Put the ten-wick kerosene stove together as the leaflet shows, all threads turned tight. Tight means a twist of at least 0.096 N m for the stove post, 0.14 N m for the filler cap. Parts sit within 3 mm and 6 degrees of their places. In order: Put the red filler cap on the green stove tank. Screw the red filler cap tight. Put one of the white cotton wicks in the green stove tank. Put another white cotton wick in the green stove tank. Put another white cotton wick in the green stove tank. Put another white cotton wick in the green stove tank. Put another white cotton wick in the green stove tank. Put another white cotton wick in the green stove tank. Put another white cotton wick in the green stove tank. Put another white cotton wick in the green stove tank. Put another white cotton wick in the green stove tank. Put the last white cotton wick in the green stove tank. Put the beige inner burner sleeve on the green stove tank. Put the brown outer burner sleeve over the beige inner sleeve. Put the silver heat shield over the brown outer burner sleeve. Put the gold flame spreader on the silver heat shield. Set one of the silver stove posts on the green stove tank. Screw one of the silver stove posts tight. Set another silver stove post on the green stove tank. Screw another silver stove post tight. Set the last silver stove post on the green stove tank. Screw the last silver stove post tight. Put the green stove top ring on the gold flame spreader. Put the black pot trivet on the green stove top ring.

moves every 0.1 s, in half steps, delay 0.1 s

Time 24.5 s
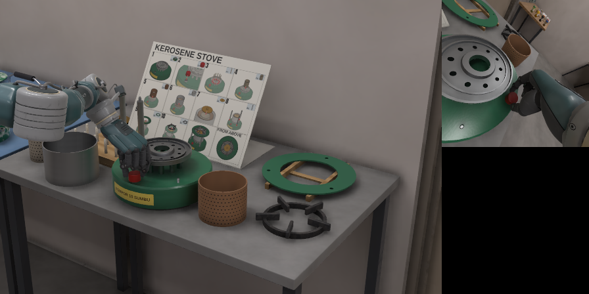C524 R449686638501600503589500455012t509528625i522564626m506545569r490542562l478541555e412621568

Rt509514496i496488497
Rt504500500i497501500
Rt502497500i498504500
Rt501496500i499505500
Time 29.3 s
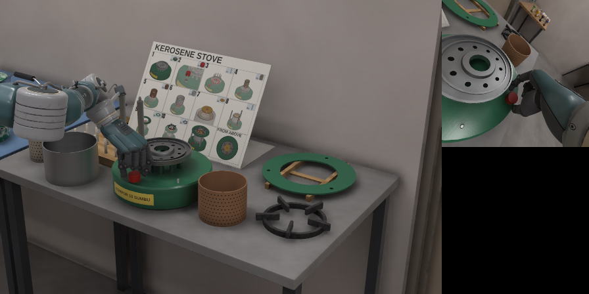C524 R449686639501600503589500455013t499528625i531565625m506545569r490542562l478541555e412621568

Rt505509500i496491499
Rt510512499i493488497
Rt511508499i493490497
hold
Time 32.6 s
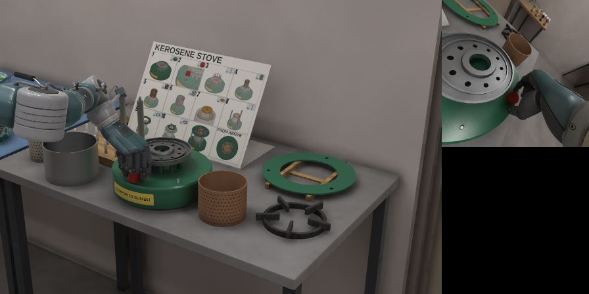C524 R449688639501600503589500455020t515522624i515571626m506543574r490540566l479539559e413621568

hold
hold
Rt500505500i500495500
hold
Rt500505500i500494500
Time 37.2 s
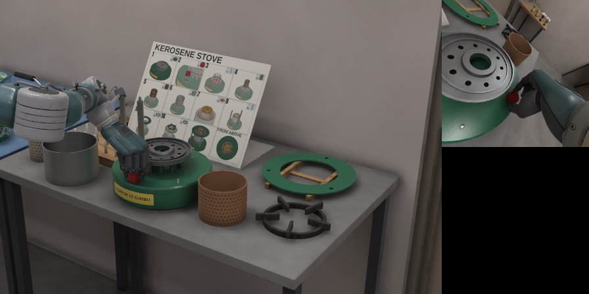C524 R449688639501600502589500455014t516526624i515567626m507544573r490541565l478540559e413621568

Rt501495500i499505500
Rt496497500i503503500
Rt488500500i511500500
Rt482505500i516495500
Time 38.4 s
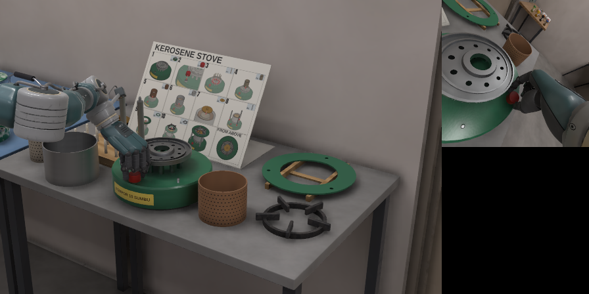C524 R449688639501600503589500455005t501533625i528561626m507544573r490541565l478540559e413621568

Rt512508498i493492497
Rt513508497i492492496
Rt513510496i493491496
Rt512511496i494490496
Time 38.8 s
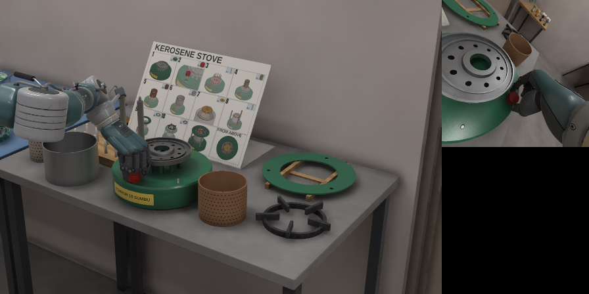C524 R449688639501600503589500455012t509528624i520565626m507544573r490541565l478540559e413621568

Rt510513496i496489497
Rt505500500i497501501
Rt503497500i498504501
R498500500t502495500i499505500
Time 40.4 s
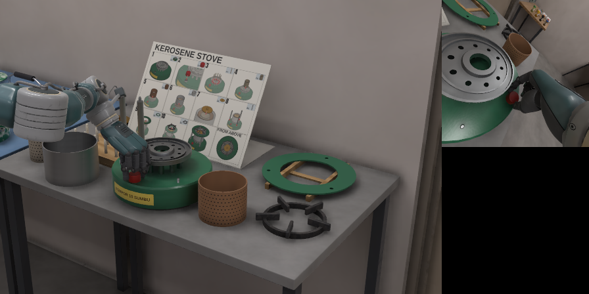C524 R449688639501600503589500455006t502532625i528561626m507544573r490541565l478540559e413621568

Rt512508497i492492496
Rt513509497i492491496
Rt512511497i493490497
Rt511512496
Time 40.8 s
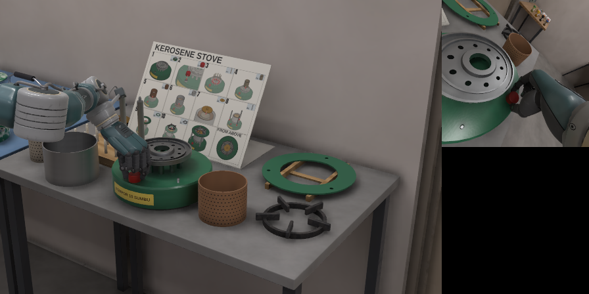C524 R449688639501600503589500455012t509528625i519565626m507544573r490541565l478540559e413621568

Rt509513496
Rt503498499i498502500
Rt502495500i499505500
Rt501495500i499505500
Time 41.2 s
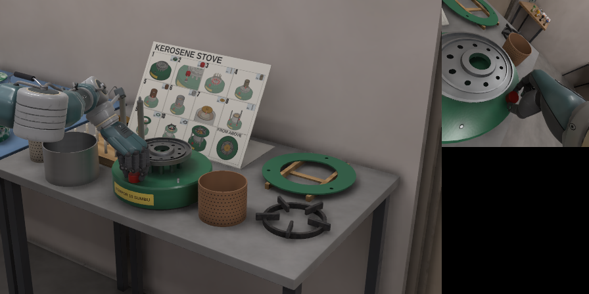C524 R449688639501600503589500455017t516525624i515569626m507544573r490541565l478540559e413621568

Rt495497500i505503500
Rt487502500i512499500
Rt482507500i516494500
Rt485509500i514492500
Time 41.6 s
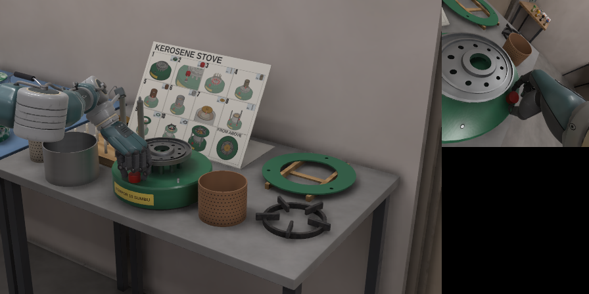C524 R449688639501600503589500455017t504525624i527569626m507544573r490541565l478540559e413621568

Rt494510500i505491499
Rt504511499i497489498
Rt510513499i492487497
Rt511507500i494491498
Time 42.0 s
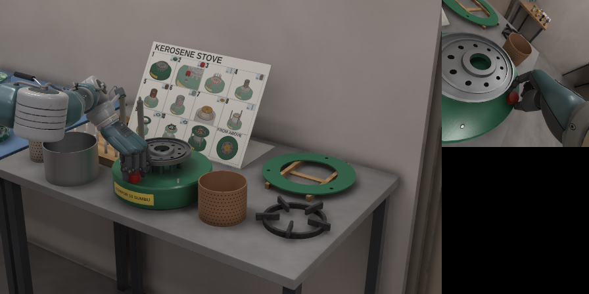C524 R449688639501600503589500455002t499535624i530560625m507544573r490541565l478540559e413621568

Rt511506500
Rt511506499i494492497
Rt511507498i493492496
Rt512508497i492492496
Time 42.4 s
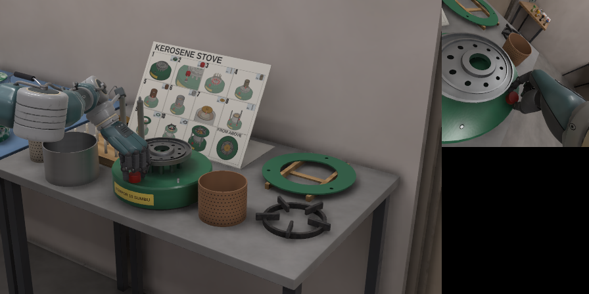C524 R449688639501600503589500455007t503531625i527562626m507544573r490541565l478540559e413621568

Rt513509497i492492496
Rt513510497i493491497
Rt512511497i494489497
Rt510513496
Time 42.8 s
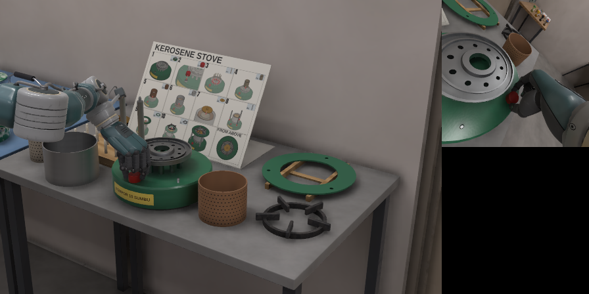C524 R449688639501600503589500455013t512527625i517566626m507544573r490541565l478540559e413621568

Rt504499499i497501500
Rt502496499i499504500
Rt501495500i499506500
Rt497496500i502504500
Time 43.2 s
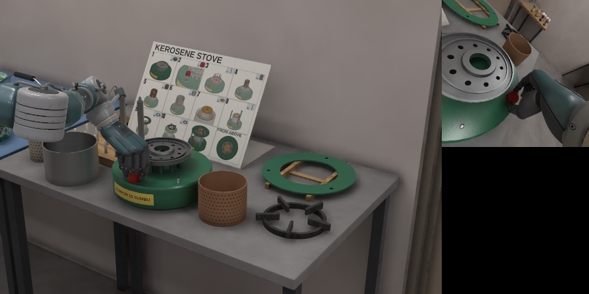C524 R449688639501600503589500455018t516524624i514570626m507544573r490541565l478540559e413621568

Rt490499500i509501500
Rt483505500i515495500
Rt483509500i516492500
Rt491510500i509491499
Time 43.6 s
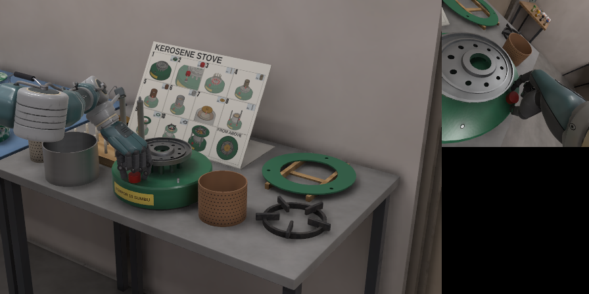C524 R449688639501600503589500455015t500526624i530567626m507544573r490541565l478540559e413621568

Rt501511500i500490499
Rt509512499i494488497
Rt510512499i493488497
Rt510506500i494492498
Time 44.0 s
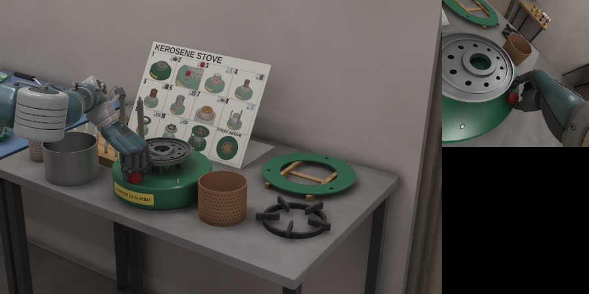C524 R449688639501600503589500455002t500535624i530559625m507544573r490541565l478540559e413621568

Rt511506499i494492497
Rt512506499i494493497
Rt512507498i493492496
Rt513508497i493492496
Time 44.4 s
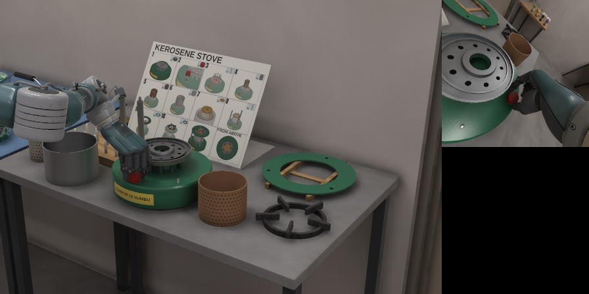C524 R449688639501600503589500455008t504531625i526563626m507544573r490541565l478540559e413621568

Rt513509497i492491497
Rt512511497i493490497
Rt511512496i495489497
Rt509513496
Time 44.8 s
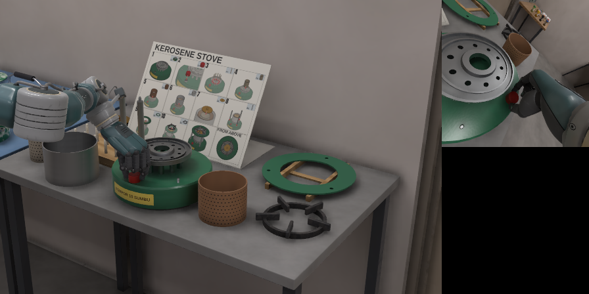C524 R449688639501600503589500455013t512527625i516566626m507544573r490541565l478540559e413621568

Rt505498500i498503500
Rt504495500i498506500
Rt501495500i499505500
Rt493497500i506503500
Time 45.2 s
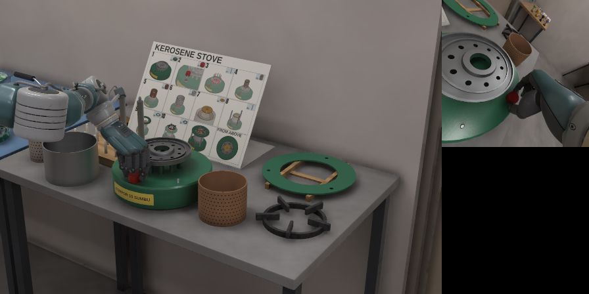C524 R449688639501600503589500455019t516523624i514571626m507544573r490541565l478540559e413621568

Rt485502500i513498500
Rt483507500i517493500
Rt487510500i512491500
Rt497510500i504491499
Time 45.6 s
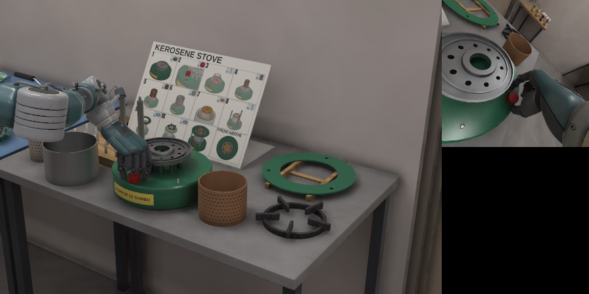C524 R449688639501600503589500455012t498528625i532565626m507544573r490541565l478540559e413621568

Rt506512499i496489498
Rt510513499i492487497
Rt511507500i494491498
Rt510506499i494492497
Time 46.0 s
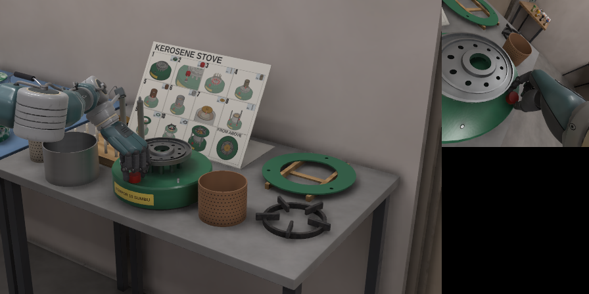C524 R449688639501600503589500455002t500534625i530560626m507544573r490541565l478540559e413621568

Rt511506499i494493497
Rt512506498i493493496
Rt514507498i492493496
Rt515507498i492492497
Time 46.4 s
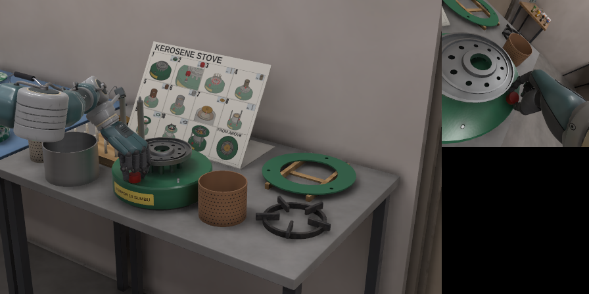C524 R449688639501600503589500455006t501532623i525563625m507544573r490541565l478540559e413621568

Rt516508498i493491497
Rt516509497i494490497
Rt516510497
Rt511496501i497503500
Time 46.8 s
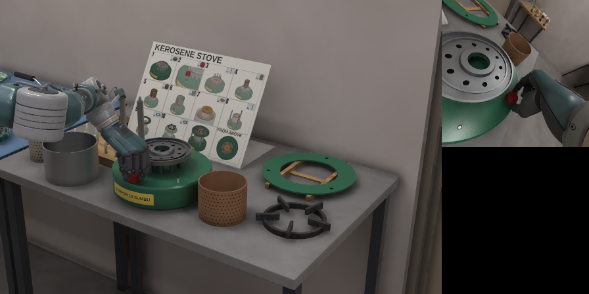C524 R449688637501600502589500455009t507530623i515564625m507544573r490541565l478540559e412621567

Rt510493501i499507500
Rt509493501i499507500
Rt498496500i503504500
Rt488500500i510500500
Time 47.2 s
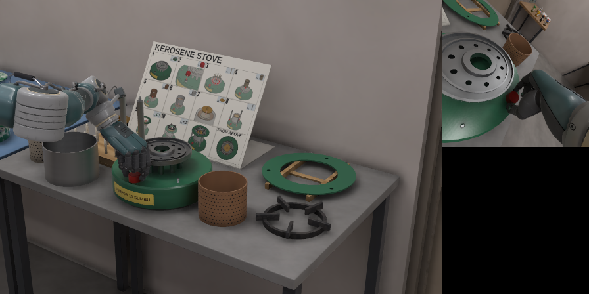C524 R449688639501600503589500455020t516523624i515571625m507544573r490541565l478540559e413621568

Rt483505500i516495500
Rt484509500i515492500
Rt493510500i508491500
Rt503511500i499489499
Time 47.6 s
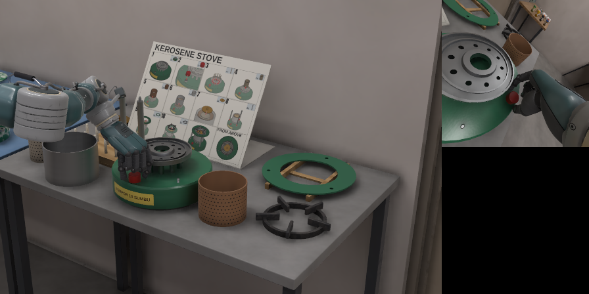C524 R449688639501600503589500455009t497530624i533564626m507544573r490541565l478540559e413621568

Rt509513499i493487497
Rt511508500
Ri494492497
Rt511506499i494493497
Rt512506498i493493497
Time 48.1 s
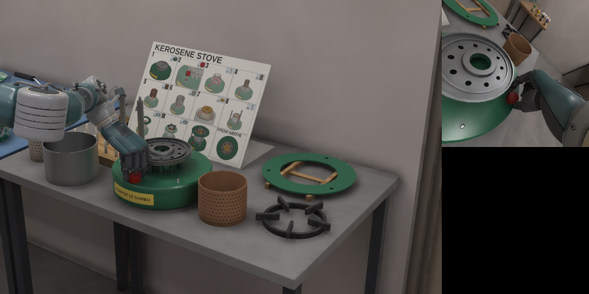C524 R449688639501600503589500455003t500534625i529560625m507544573r490541565l478540559e413621568

Rt513506498i492493497
Rt515507498i492493497
Rt516508498i492492497
Rt517509498i493491497
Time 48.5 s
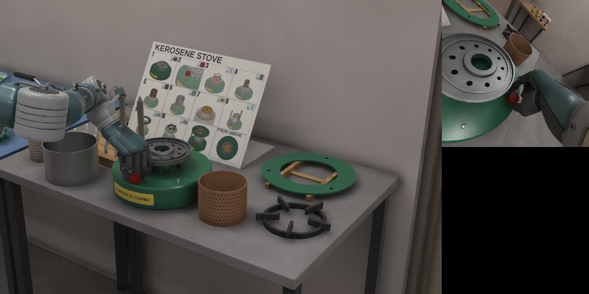C524 R449688639501600503589500455008t502531623i523563626m507544573r490541565l478540559e413621568

Rt517510498
Rt512510498i498490497
Rt509506498i499495498
Rt509497500i499503500
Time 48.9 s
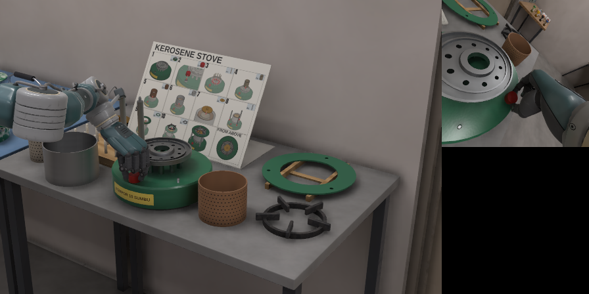C524 R449688638501600502589500455011t508529624i516565625m507544573r490541565l478540559e412621567

Rt509493500i498507500
hold
Rt502497500
Rt499499500i500501500
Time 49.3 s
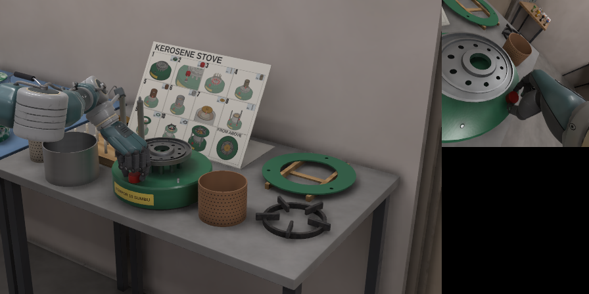C524 R449688639501600503589500455020t516523624i514571625m507544573r490541565l478540559e413621568

Ri501501500
Rt501500500i501500500
Rt500500501
Rm500500501r500499501l500499500
hold
R498492500t499500500
R498476500l501499501
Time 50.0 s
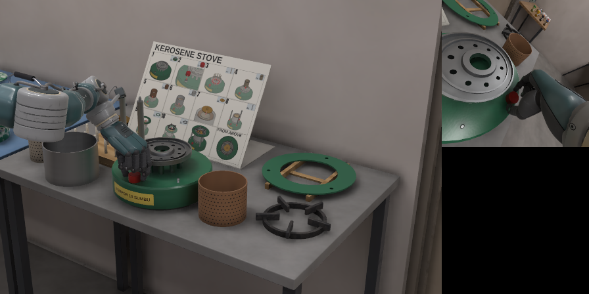C524 R449687639501600503589500455021t515522625i515572625m507544574r491540566l478540559e413621568

R498456502
R496438506500498500500
R491434520500488500500
R484444539500474500500
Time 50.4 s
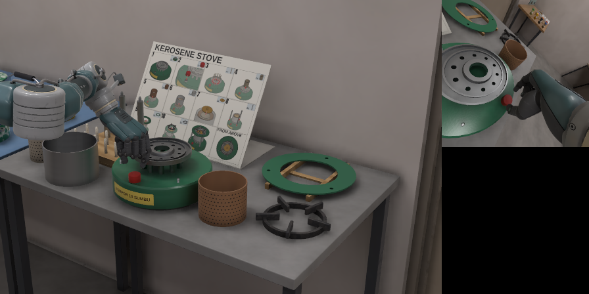C524 R448675640501600503591500458021t515522624i515572625m507544574r491540566l479539560e412620567

R482462553500466500500
R480478559498464500500
R478490561498462500500
R478496563500460500500
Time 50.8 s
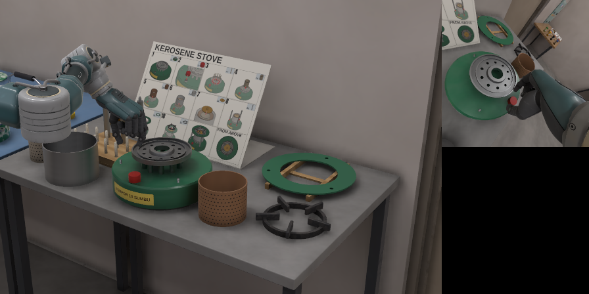C524 R444669653500600502599500483021t515522624i515572625m507544574r491540566l479539560e415623572

R480500561500462500500
R478504561500462500500
R478506561500462500500
R478508559500462498500
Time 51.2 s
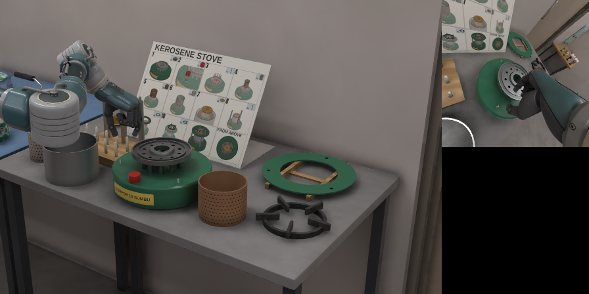C524 R440670666500600501599500512021t515522624i515572625m507544574r491540566l479539560e418628578

R480510559500462498500
R478512559500462500500
R478512561500462500500
R478514561500462500500e509514530
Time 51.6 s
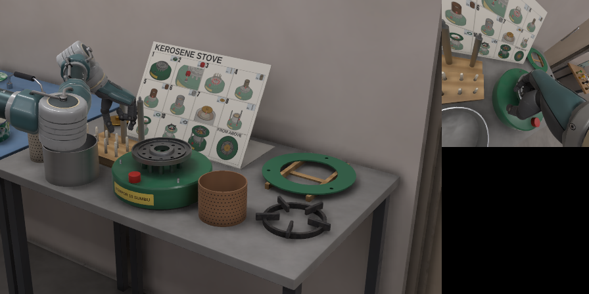C524 R436672679500600501592500540021t515522624i515572625m507544574r491540566l479539560e420632585

R480516561500462500500
R480520559500462500500
R480530555500464500500
R482538547500470500500
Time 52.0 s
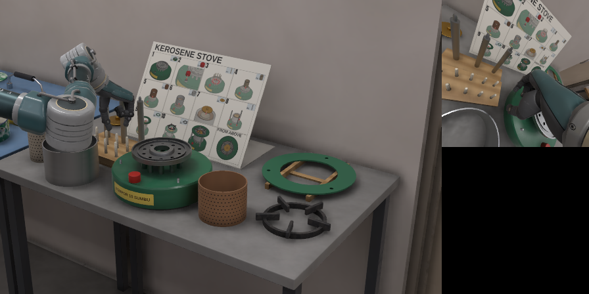C524 R432676692500600500577500564021t515522624i515572625m507544574r491540566l479539560e421636592

R487540532500480500500
R492534512
R496522502502498500500
hold
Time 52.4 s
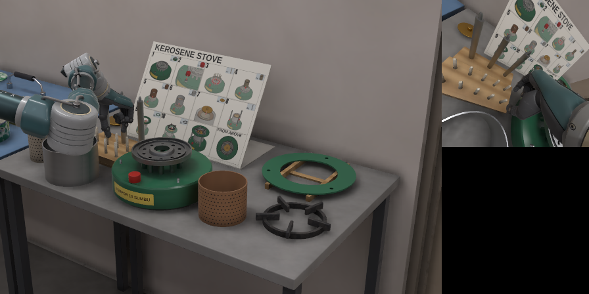C524 R430683696500600500571500570021t515522624i515572625m507544574r491540566l479539560e421639595

hold
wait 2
R496510498t500504500i500497500
R494520498t500505500i500495500
R494528498500500498500t500505500i500495500
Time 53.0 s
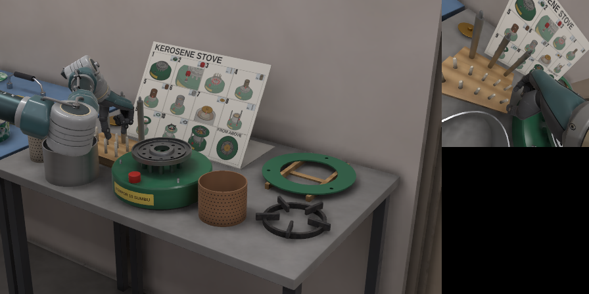C524 R430685696499600500571500570019t515524624i515570625m507544574r491540566l479539560e421640594

R496532500t500504500i500495500
R496530500t500504499i500496499m500500499l500500499
R498520500t500501500i500498500m499500500l500501500
R498510500t500502499i500497499
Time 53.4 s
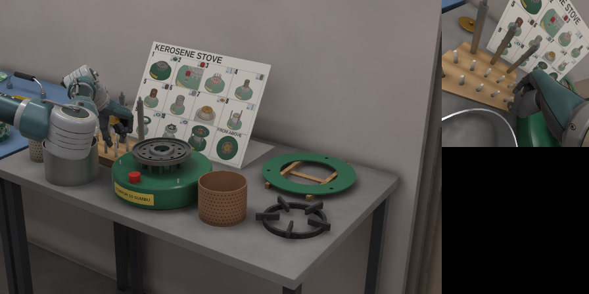C524 R430691696500600500571500570010t515529624i515564625m507544574r491540566l479539559e420642594

Rt501506499i501493499m500500498r499500498l500500499
Rt499500500i500499500m500499500r499500500l500499500
Rt500503499i500497499m500500499r500500499l500500499
Rt499499501i499501501m500500501r500500501l500500501
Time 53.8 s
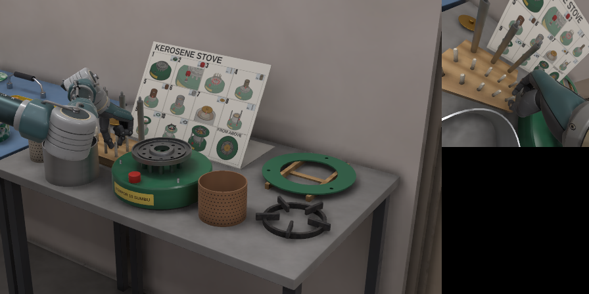C524 R430692696500600500571500570005t515532623i516561625m506543573r490540565l479539559e420642594

Rt500502501i500498501m500500501
Rt500502501
Rt500504500i501495500
Rt500505500i501495500
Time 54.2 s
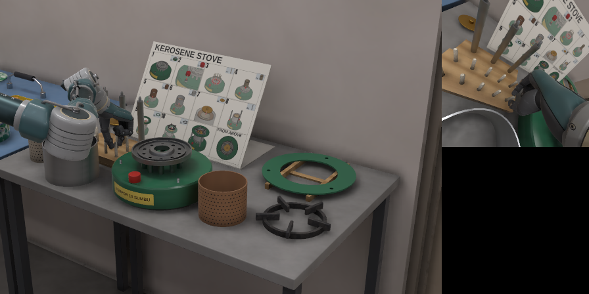C524 R430692696500600500571500570002t515534624i516558626m506543574r490540566l479539560e420642594

Rt500505500i501495500
Rt500501500i500497500
Rt500504498i500495498m500500499r500500499l500500499
R496498500t501505498i501494497m500500497r500500497l501500497
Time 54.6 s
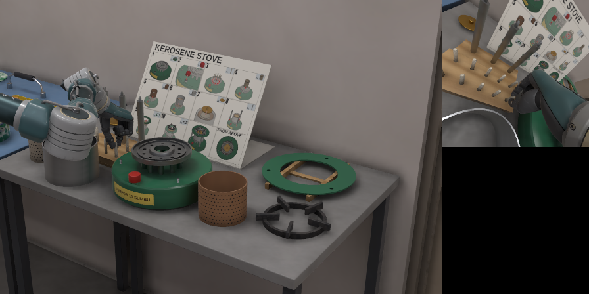C524 R430691696500600500571500570000t515536625i516555626m506543574r490540566l478539560e420642594

R498488500t501508498i501493498
R498472500m500500497r500500497l501500497
R500448498m500500497r500500497
R504428496500502500500t501506498m500500497l500500498
